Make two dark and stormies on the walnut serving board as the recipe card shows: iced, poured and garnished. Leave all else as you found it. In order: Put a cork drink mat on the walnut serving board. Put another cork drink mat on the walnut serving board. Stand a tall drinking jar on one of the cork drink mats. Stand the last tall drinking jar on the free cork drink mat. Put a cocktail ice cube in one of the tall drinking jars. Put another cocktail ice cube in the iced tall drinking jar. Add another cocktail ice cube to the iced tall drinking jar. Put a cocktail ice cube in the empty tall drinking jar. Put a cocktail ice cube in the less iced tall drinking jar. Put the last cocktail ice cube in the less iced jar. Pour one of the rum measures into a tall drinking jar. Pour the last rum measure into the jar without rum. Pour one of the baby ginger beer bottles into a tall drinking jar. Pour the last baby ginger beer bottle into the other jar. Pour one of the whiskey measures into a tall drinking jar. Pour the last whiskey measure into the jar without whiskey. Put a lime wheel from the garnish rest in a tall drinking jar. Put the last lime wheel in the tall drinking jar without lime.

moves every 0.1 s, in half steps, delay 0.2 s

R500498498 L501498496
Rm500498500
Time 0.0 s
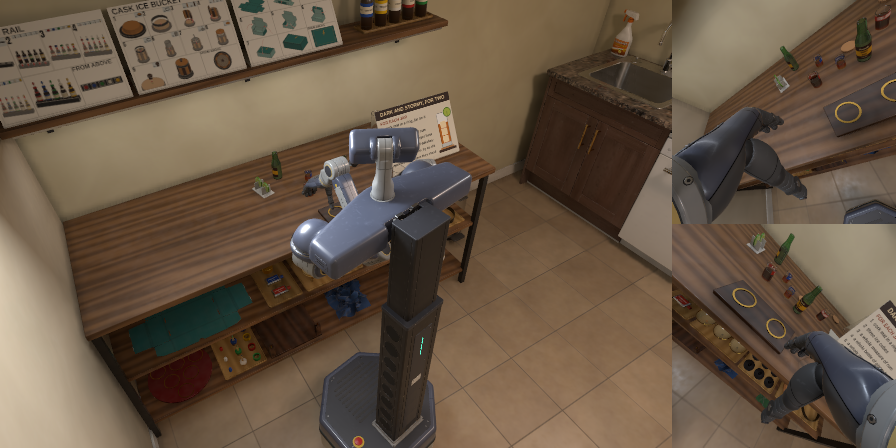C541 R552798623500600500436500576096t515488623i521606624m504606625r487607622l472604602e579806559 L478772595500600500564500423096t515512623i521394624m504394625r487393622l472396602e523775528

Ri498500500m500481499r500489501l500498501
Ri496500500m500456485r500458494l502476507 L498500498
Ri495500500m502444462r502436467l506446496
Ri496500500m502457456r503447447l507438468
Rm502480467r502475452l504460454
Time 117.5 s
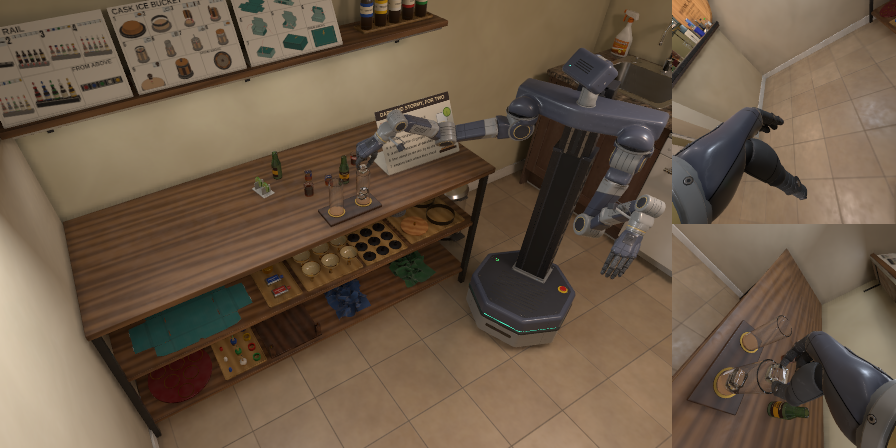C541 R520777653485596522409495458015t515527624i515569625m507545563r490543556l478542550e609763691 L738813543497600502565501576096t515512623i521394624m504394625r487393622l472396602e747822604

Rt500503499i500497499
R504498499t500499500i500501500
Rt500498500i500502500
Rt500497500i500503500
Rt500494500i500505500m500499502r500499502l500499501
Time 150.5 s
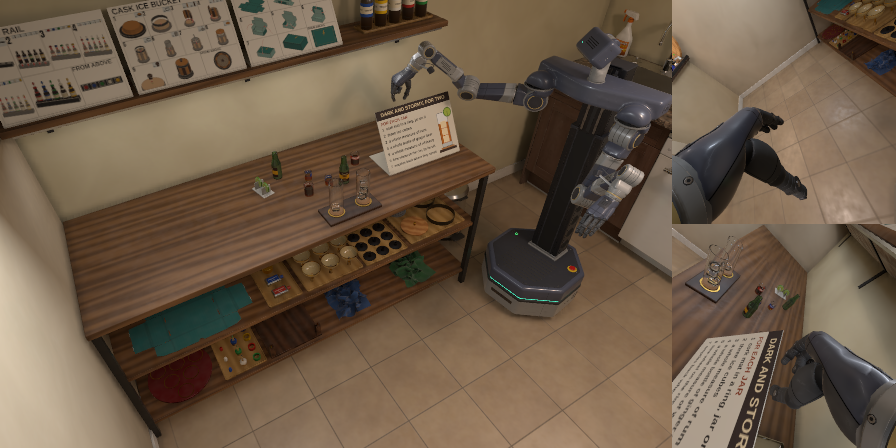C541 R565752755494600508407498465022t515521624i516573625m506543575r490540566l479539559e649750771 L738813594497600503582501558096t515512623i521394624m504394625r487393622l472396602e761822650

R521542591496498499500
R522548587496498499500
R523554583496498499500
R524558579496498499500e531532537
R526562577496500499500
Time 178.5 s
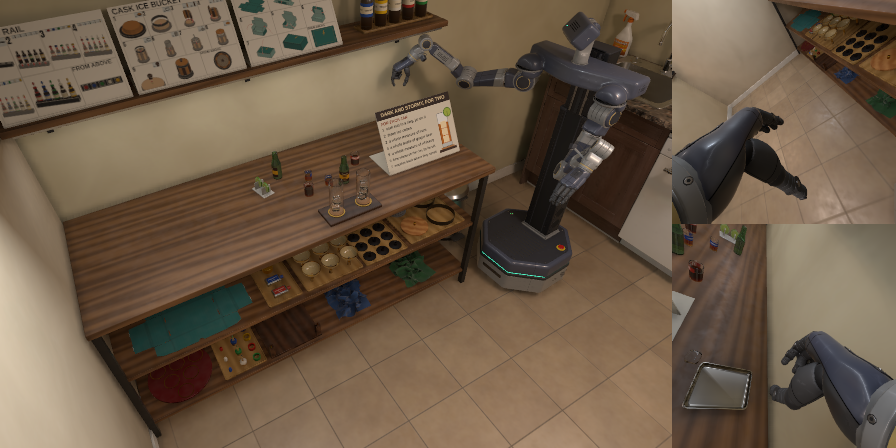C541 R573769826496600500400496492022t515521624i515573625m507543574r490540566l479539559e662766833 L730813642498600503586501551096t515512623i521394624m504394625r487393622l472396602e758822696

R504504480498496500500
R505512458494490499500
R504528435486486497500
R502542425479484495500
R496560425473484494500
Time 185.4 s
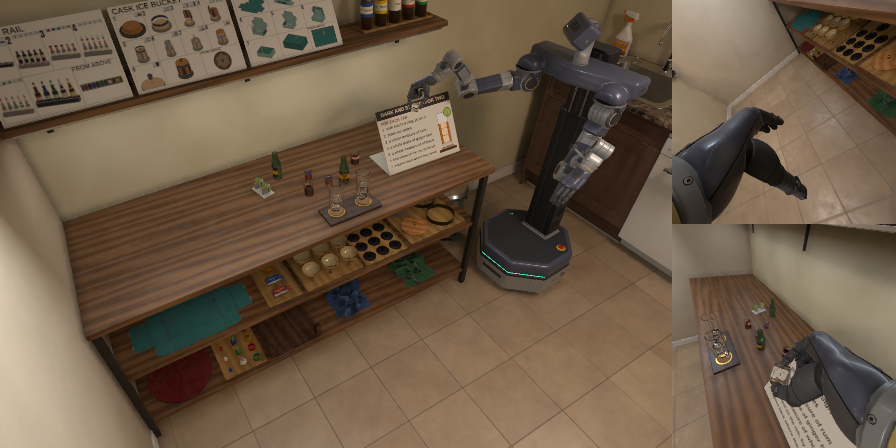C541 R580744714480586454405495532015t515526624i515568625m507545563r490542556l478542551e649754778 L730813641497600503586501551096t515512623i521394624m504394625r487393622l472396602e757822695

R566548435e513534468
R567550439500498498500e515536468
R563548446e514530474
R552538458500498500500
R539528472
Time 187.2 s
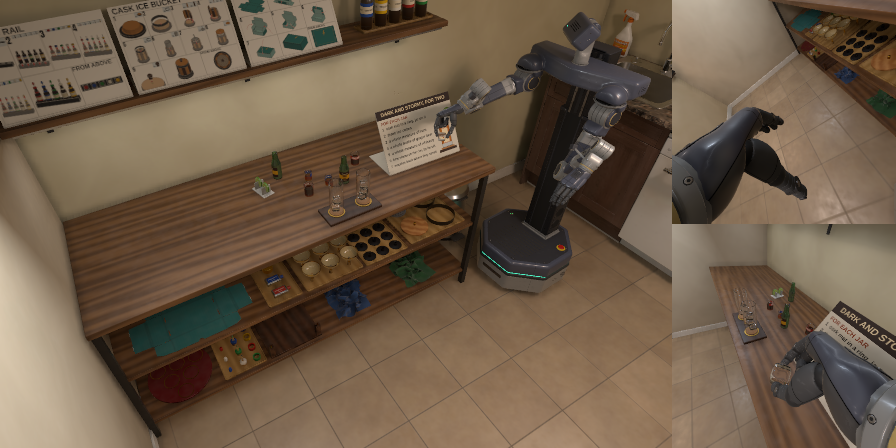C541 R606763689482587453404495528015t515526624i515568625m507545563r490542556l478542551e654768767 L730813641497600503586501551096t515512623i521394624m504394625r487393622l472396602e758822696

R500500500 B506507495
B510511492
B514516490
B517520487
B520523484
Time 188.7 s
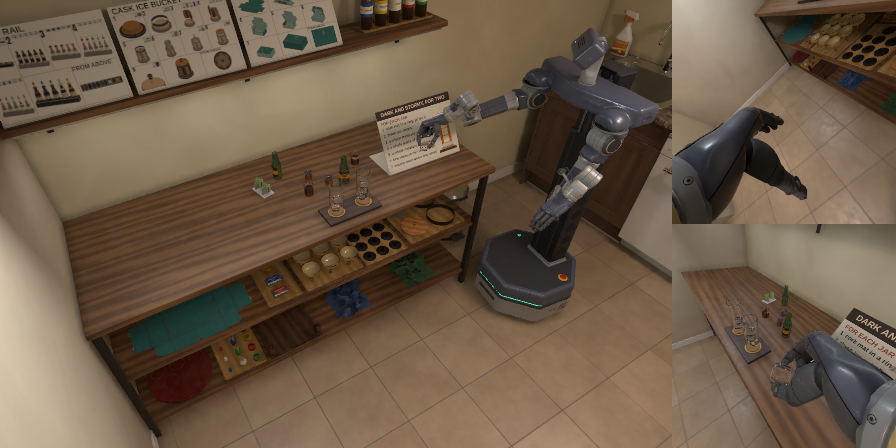C541 R583763670473587458412495546015t515526624i515568625m507545563r490542556l478542551e646768738 L696813598498600504594501533096t515512623i521394624m504394625r487393622l472396602e735822649

B547552464
B548553463
B549553462
B549554461
B550555461
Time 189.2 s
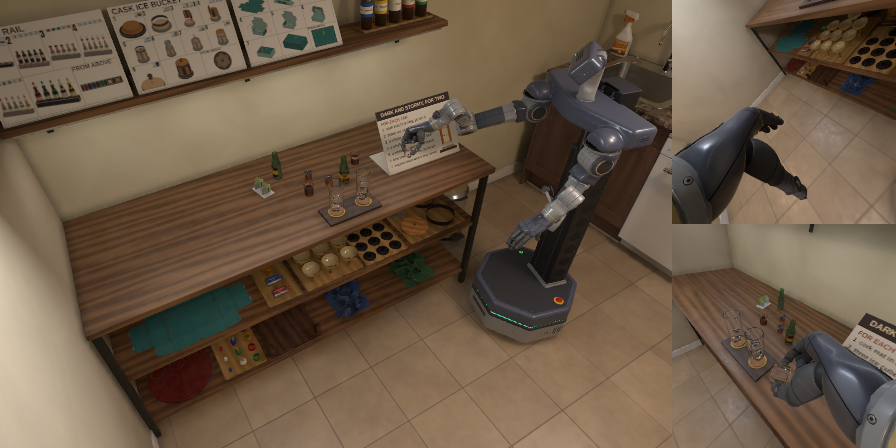C541 R565763659468587462419495558015t515526624i515568625m507545563r490542556l478542551e637768718 L667813572499600504598501520096t515512623i521394624m504394625r487393622l472396602e713822618

B550555461
B550554462
B549554462
B549554462
R503498503 B548553462
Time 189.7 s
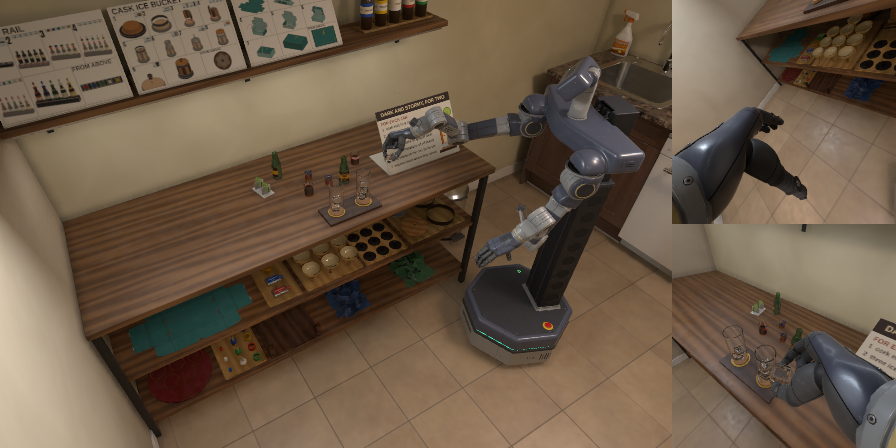C541 R544763650462587467428495569015t515526624i515568625m507545563r490542556l478542551e624768699 L632813550499600504600501505096t515512623i521394624m504394625r487393622l472396602e684822588

B547551464
B545550465
Rt502511498r500501500 B543548466
B542546467
B540544469
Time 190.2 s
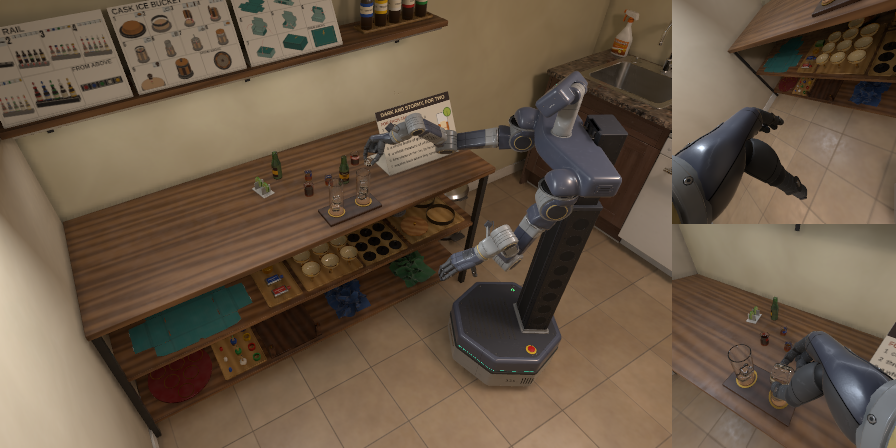C541 R523763645458587473439495579015t515526624i515568625m507545563r490542556l478542551e610768682 L596813533500600504600501491096t515512623i521394624m504394625r487393622l472396602e653822564

B537542471
B535539473
B532536475
B529533477
B526530479
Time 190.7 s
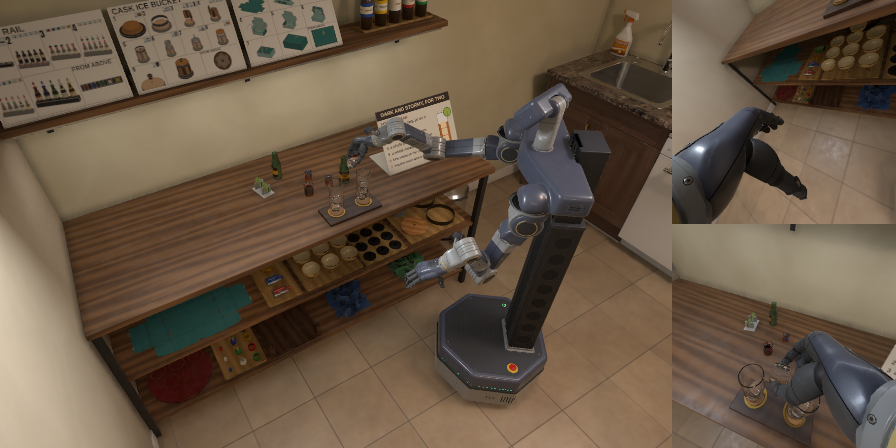C541 R506763643455587477448495585015t516526624i515568625m507545563r490543556l478542551e596768669 L566813524500600504598501480096t515512623i521394624m504394625r487393622l472396602e626822547

B523526481
B520523484
B517519487
B514515489
B510512492
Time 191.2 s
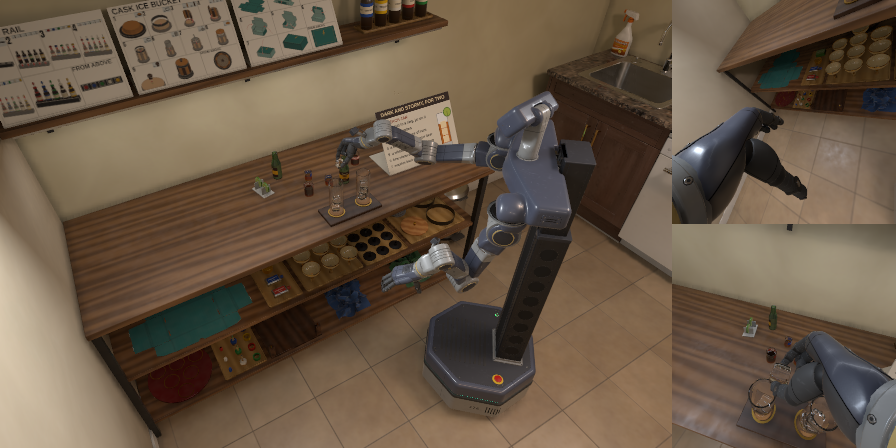C541 R495763643454587481454495589015t516526624i515568625m507545563r490543556l478542551e586768662 L547813519501600504596501473096t515512623i521394624m504394625r487393622l472396602e606822538

B506508495
Rt500510497 B503504498
hold
hold
hold
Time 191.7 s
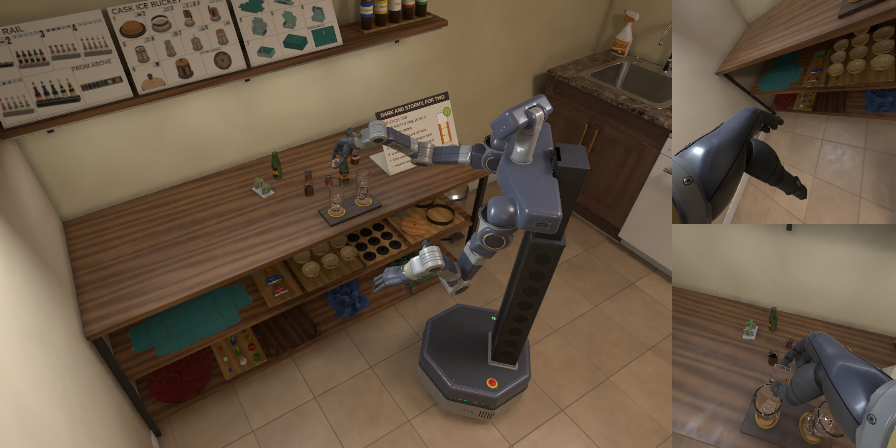C541 R492763642453587482456495590015t516526624i515568625m507545563r490543556l478542551e582768660 L541813518501600504596501471096t515512623i521394624m504394625r487393622l472396602e599822535

hold
hold
hold
hold
R503510486
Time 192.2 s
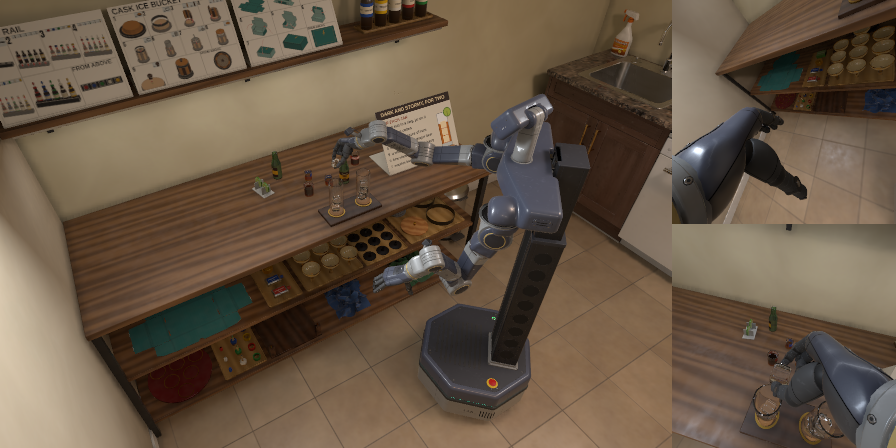C541 R492763643453587482456495590015t516526624i515568625m507545563r490543556l478542551e582768660 L541813518501600504596501471096t515512623i521394624m504394625r487393622l472396602e599822535

R502524474
R500542471500502500500
R497552475
R499550485500502500500
R501540496
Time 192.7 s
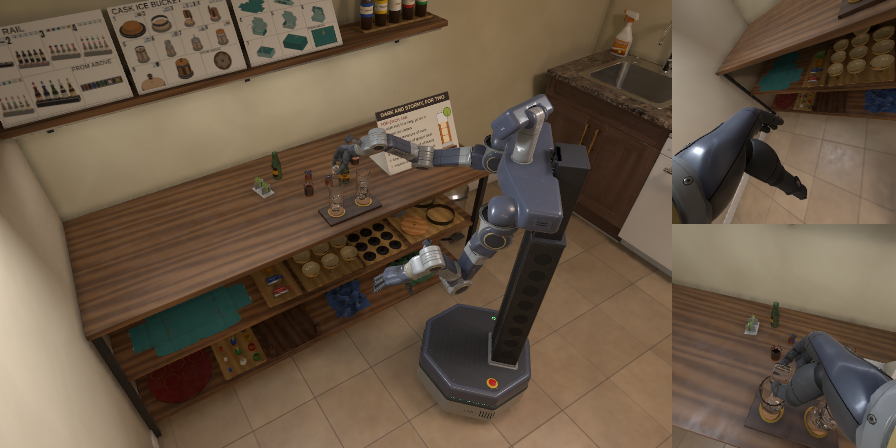C541 R491770638453587482457496590015t516526624i515568625m507545563r490543556l478542551e582771658 L541813518501600504596501471096t515512623i521394624m504394625r487393622l472396602e599822535

R502528500
R504522501
R504516501
R502510500t500508498i501492498
R502504500t500503500i500497500
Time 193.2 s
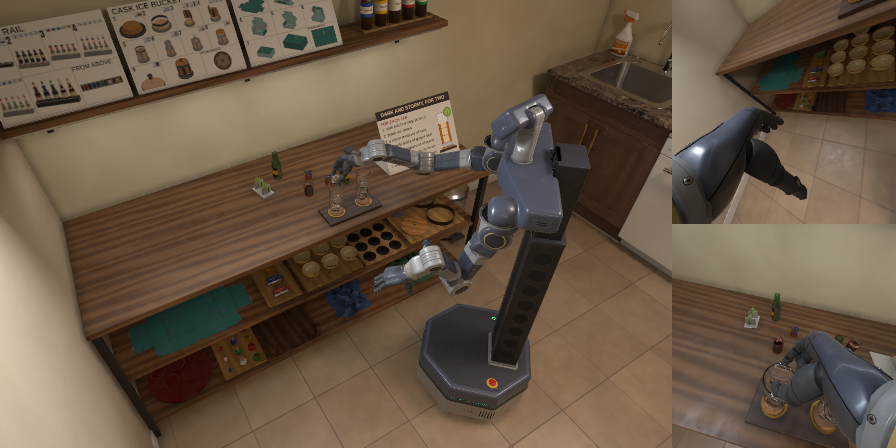C541 R491780637453587482457496590015t516526624i515568625m507545563r490543556l478542551e584778657 L541813518501600504596501471096t515512623i521394624m504394625r487393622l472396602e599822535

Rt500499500i500501500
Rt500498500i500502500
Rt500497500i500503500
Rt500496500i500504500m500500501
Rt500496500m500499505r500499502l500499501
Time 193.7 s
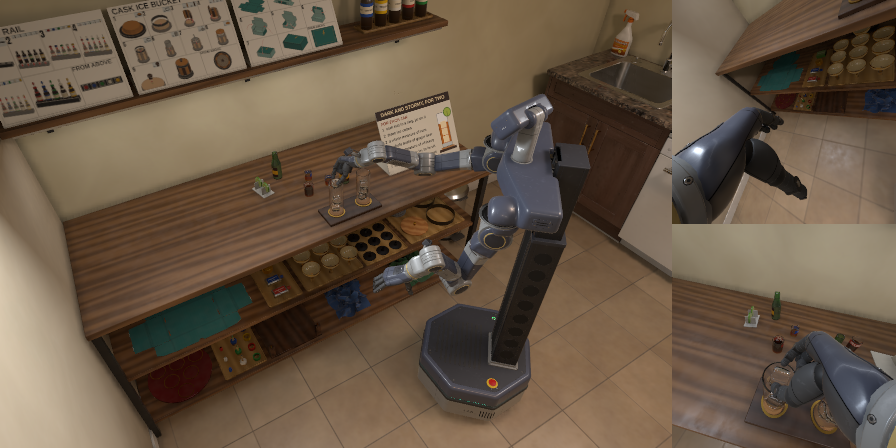C541 R491781637453587482457496590018t515524624i515570625m507545563r490543556l478542551e584779657 L541813518501600504596501471096t515512623i521394624m504394625r487393622l472396602e599822535

Rt500497500m500499506r500498506l501498505
Rm500500506
Rt500498500m500499504
Rt500497500r500500502l500500502
hold
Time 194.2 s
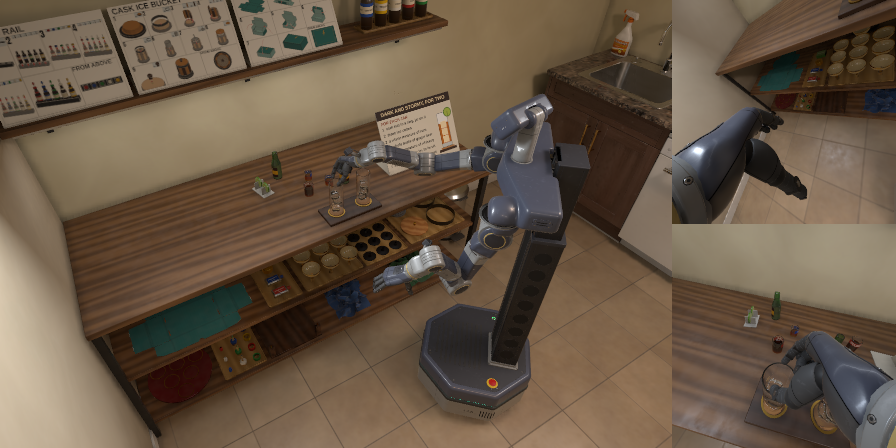C541 R491781637453587482457496590023t515521624i515574625m507545569r490541561l479540555e584779657 L541813518501600504596501471096t515512623i521394624m504394625r487393622l472396602e599822535

Rr500499501
hold
hold
R512482503e498488508
R521464507
R526452510m500500501r500500501l500500501
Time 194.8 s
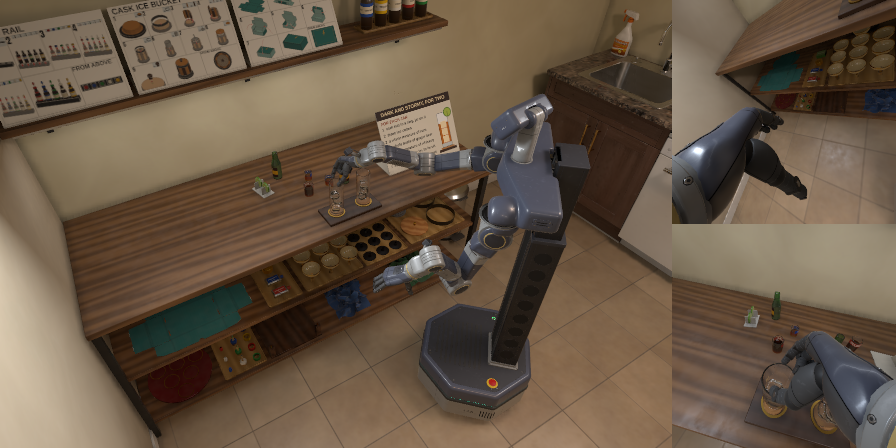C541 R491781637453587482457496590024t515519624i515574625m507543571r490540563l478540557e584779657 L541813518501600504596501471096t515512623i521394624m504394625r487393622l472396602e599822535

R527454508t500501500m499500502r500500502
R517470506m499500503l500500502
Rr500500502
hold
Rr500500501
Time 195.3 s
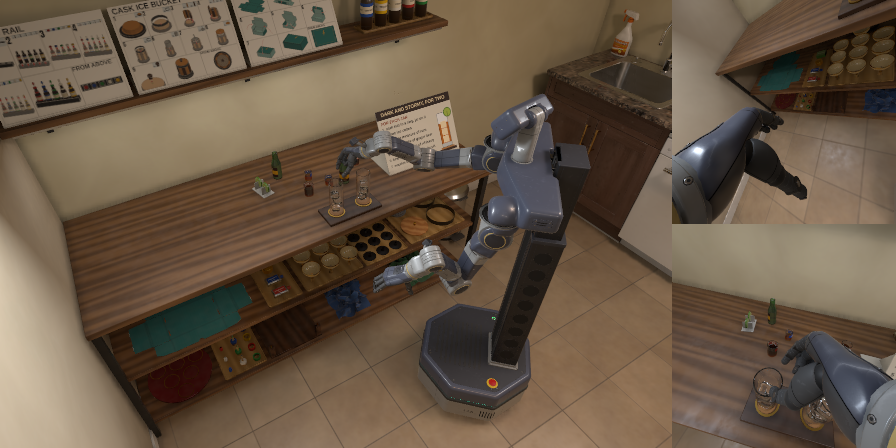C541 R496771639453586482458495590024t515519624i515574625m506543572r490540564l478540558e584775659 L541813518501600504596501471096t515512623i521394624m504394625r487393622l472396602e599822535

Rl501499501
hold
Rt500499500i500502500m500500501
Rt499493502i501509502m500501510
Rt499481501i503519501m499513534
Rt500473499i507525499m498544548
Rt501477498i504520498m499558540
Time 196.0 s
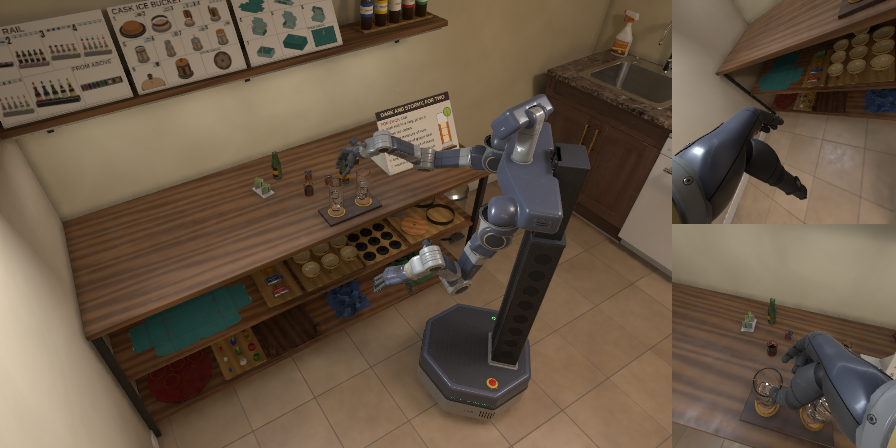C541 R496771639453587482457496590031t515515625i515580627m506543579r490540566l479539560e584775659 L541813518501600504596501471096t515512623i521394624m504394625r487393622l472396602e599822535

Rt501485498i506514498m501545519
Rm502527503
Rm502511499
hold
hold
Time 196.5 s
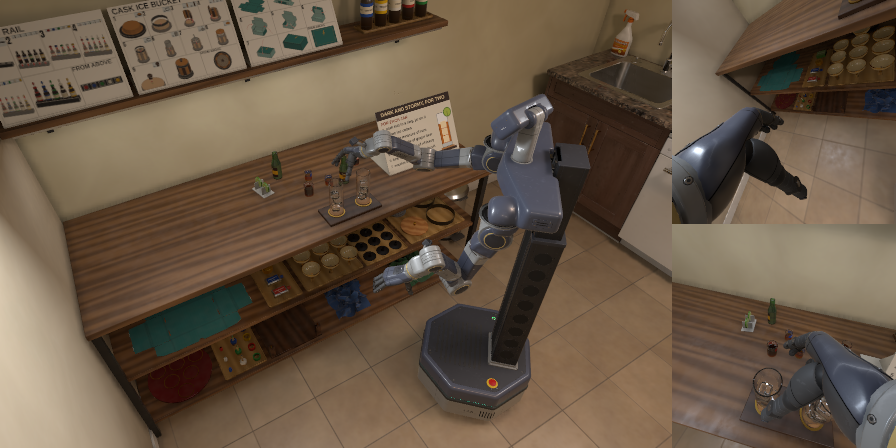C541 R496771639453587482457496590096t516489623i523605625m506602626r490540566l479539560e584775659 L541813518501600504596501471096t515512623i521394624m504394625r487393622l472396602e599822535

R504504509500506502500t499511501i500492501m500492500
R505510524499514504500t499516501i500488500m500487500
R509520551498522508500i500489500m500487500
R512528576498526510500t500511500m500488500e527526526
R517532592498528510500t500505500i500492499m500488500e534528532
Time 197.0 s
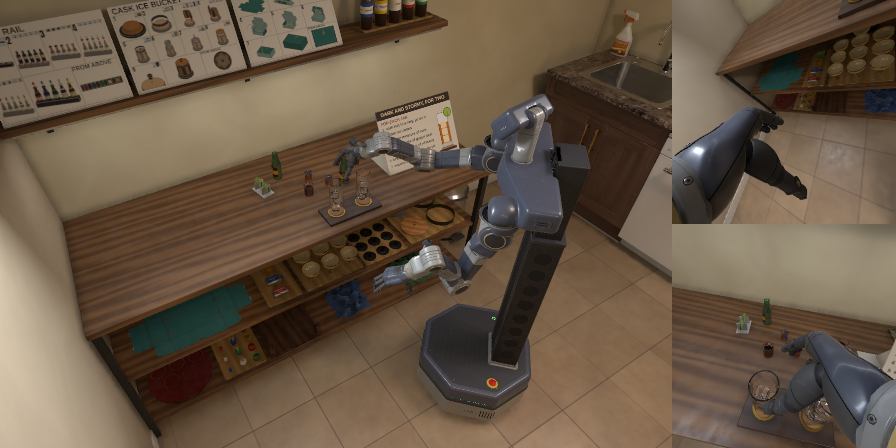C541 R497773642450586485464495593079t515500625i523594627m506596625r490540566l479539560e585776660 L541813518501600504596501471096t515512623i521394624m504394625r487393622l472396602e599822535

R520530595497530512500t500507500i500496500m500495500e535530528
R525530593495532511500i500495500m500495500e536532522
R529530592495532511500t500501500i500499500m500499500e535530520
R533528591498534510500t500504500i500497500m500497500r500500499l500500499e533526517
R538528590498534508500t500501500i500497500r500500501l501500500e530522515
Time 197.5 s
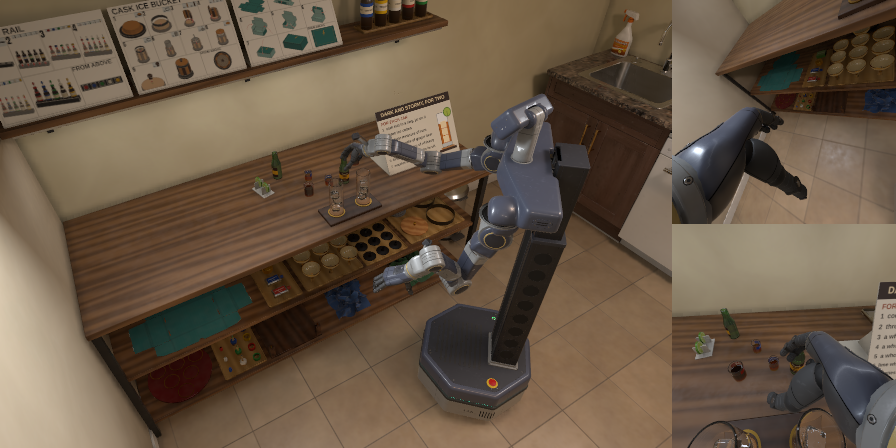C541 R501781668440580498492496600060t515511624i524586625m506585625r490540566l479539560e594784667 L541813518501600504596501471096t515512623i521394624m504394625r487393622l472396602e599822535

R540526589497534505500t500503500i500498500r501500500l501500500e526518512
R540528587497536505500t500507500i500496500m500496500r500500498l500500499e524516511
R541530585499536504500t500499500i500499500m500500501r499500500l499500500
R543534583500536502500i500499500m500501500r499500500
R541536583500536502500m500502500r500500501l500500501
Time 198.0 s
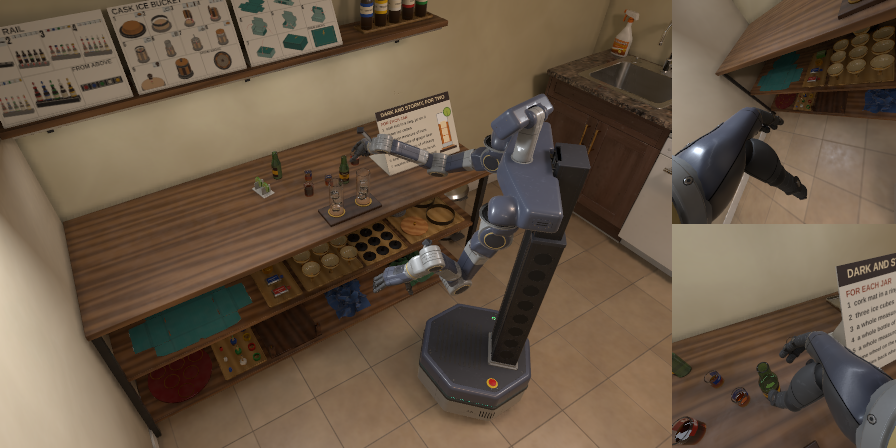C541 R511789693437576516524499597051t515515624i523582625m506581625r490540565l479539559e602790671 L541813518501600504596501471096t515512623i521394624m504394625r487393622l472396602e599822535

R538540580502536500500e511504506
R530544578502534500500e505498505
R523546573502532502500e496496501
R510542556502528502500
R498534536502522502500
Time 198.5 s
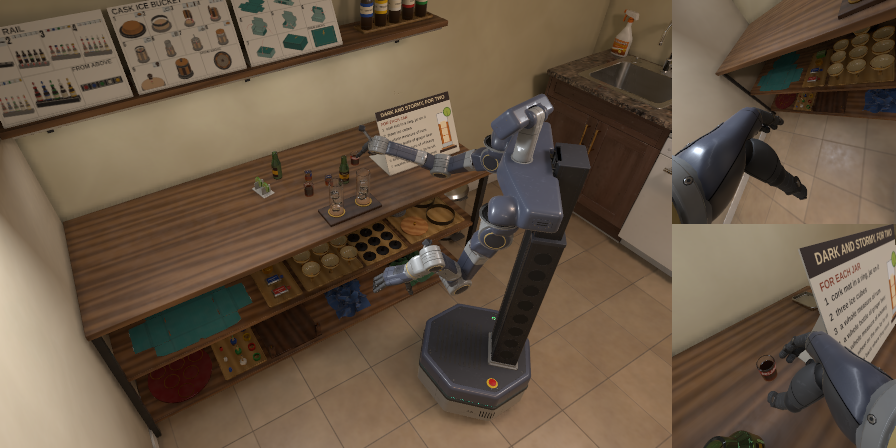C541 R521801716445575536554500584056t515511624i523582625m506582625r490540566l478539559e606793673 L541813518501600504596501471096t515512623i521394624m504394625r487393622l472396602e599822535

R495518515
hold
hold
hold
hold
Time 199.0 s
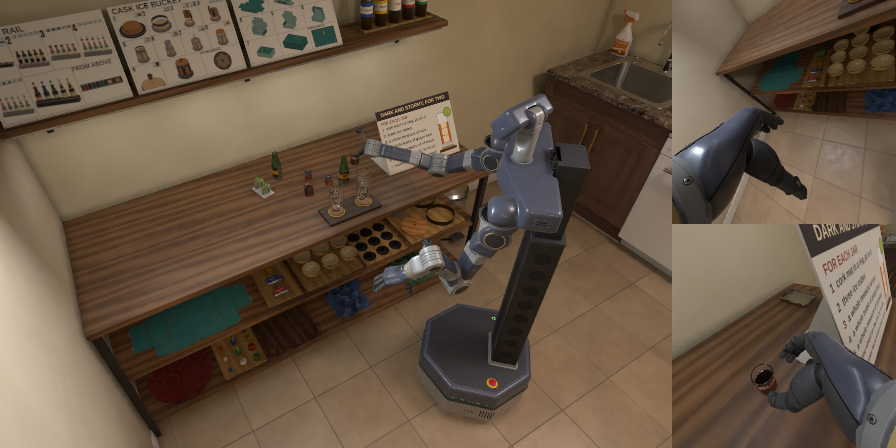C541 R521807724449574544565500576056t515511624i523582625m506582625r490540566l478539559e604791672 L541813518501600504596501471096t515512623i521394624m504394625r487393622l472396602e599822535

hold
hold
R500498498
hold
R500498498
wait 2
R495508503
R488518510
R482526515
